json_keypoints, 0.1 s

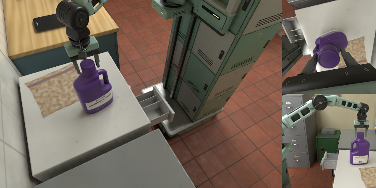R 824 180 1115, 0 0 -100, 100 5 0, 71. Camera 886 746 1642, -29 -53 -80, -89 46 3
{"arm": {"points": [824.0, 180.2, 1235.5, 778.2, 177.8, 1115.7, 868.8, 181.9, 1115.3]}}

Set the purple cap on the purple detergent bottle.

{"arm": {"points": [823.5, 179.9, 1236.3, 778.5, 178.1, 1116.2, 869.1, 182.3, 1116.4]}}
